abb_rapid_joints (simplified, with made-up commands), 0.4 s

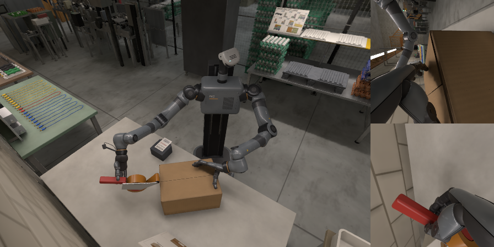R joints 29 47 17 74 54 -70 143, 700 -581 245, 96 26 -6, 0 -21 -98, 17, tips 17 32 123, 25 63 125, 6 66 126, -15 70 121. L joints 59 25 -42 77 105 -61 -114, 629 -121 179, 48 -63 -62, 76 65 -7, 96, tips 17 37 106, 32 -130 106, 6 -131 107, -20 -131 104. Torso joints 619. Base. Camera 1221 -158 1154, -73 -7 -68, -6 100 -4
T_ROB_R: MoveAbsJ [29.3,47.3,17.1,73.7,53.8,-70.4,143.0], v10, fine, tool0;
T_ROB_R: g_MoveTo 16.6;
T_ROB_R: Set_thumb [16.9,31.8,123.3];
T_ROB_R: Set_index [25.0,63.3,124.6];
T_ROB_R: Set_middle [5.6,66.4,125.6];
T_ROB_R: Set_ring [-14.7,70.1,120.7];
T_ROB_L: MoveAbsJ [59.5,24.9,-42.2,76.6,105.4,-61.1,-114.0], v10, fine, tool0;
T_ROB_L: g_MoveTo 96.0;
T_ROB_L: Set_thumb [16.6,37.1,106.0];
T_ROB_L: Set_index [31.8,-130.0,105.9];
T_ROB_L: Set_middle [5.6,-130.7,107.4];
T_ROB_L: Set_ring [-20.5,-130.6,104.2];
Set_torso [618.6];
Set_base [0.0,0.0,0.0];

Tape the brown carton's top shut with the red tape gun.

T_ROB_R: MoveAbsJ [22.6,47.6,20.9,77.1,54.4,-69.1,138.9], v150, fine, tool0;
T_ROB_R: g_MoveTo 1.9;
T_ROB_R: Set_thumb [24.7,59.4,112.3];
T_ROB_R: Set_index [24.0,47.3,118.6];
T_ROB_R: Set_middle [5.6,53.8,121.3];
T_ROB_R: Set_ring [-14.7,67.1,119.7];
T_ROB_L: MoveAbsJ [58.5,24.2,-42.8,75.3,104.9,-60.7,-115.2], v40, fine, tool0;
T_ROB_L: Set_thumb [29.1,37.2,106.0];
T_ROB_L: Set_index [31.8,-126.9,108.2];
T_ROB_L: Set_middle [5.6,-130.1,108.1];
Set_torso [617.6];
Set_base [0.0,0.0,-0.1];
